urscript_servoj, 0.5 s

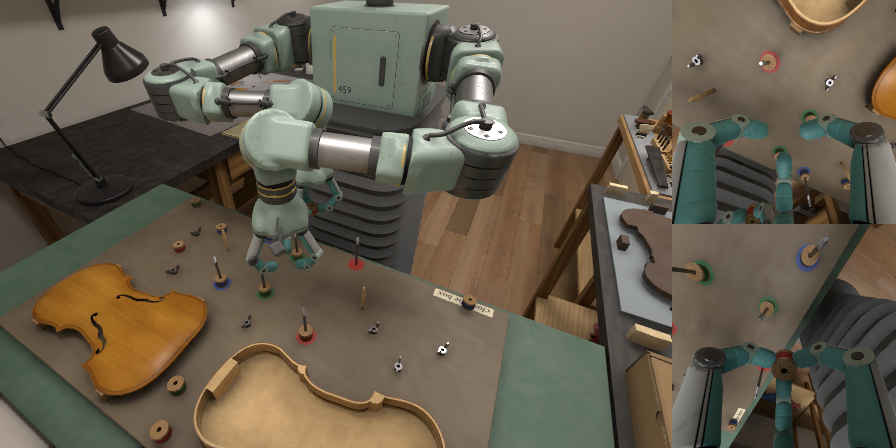R joints 83 13 -92 122 -134 111 75, 345 2 952, 0 0 -100, -100 5 0, 20, tips 0 -18 131, 16 9 131, -16 9 131. L joints 81 19 -84 91 -137 115 8, 512 50 959, 0 0 -100, 90 -44 0, 38, tips 0 27 133, 24 -13 132, -23 -13 133. Torso joints 413. Base. Camera 848 338 1392, -69 -38 -62, -48 88 0
servoj([1.4437, 0.2318, -1.6017, 2.1248, -2.3365, 1.9343, 1.3125]) # right
rq_move(219) # right
set_thumb([0.000, -0.018, 0.131]) # right
set_index([0.016, 0.009, 0.131]) # right
set_middle([-0.016, 0.009, 0.131]) # right
servoj([1.4142, 0.3241, -1.4596, 1.5957, -2.3883, 2.0035, 0.1409]) # left
rq_move(187) # left
set_thumb([0.000, 0.027, 0.133]) # left
set_index([0.024, -0.013, 0.132]) # left
set_middle([-0.023, -0.013, 0.133]) # left
set_torso([0.413])
set_base([0.000, 0.000, 0.0000])

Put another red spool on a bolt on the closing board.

servoj([1.4413, -0.0690, -1.5996, 1.8357, -2.3292, 1.9265, 1.3170]) # right
rq_move(245) # right
set_thumb([0.000, -0.013, 0.129]) # right
set_index([0.009, 0.005, 0.128]) # right
set_middle([-0.008, 0.006, 0.127]) # right
servoj([1.4155, 0.3322, -1.4605, 1.6000, -2.3858, 2.0033, 0.1374]) # left
set_middle([-0.024, -0.013, 0.133]) # left
set_base([0.000, 0.000, 0.0002])
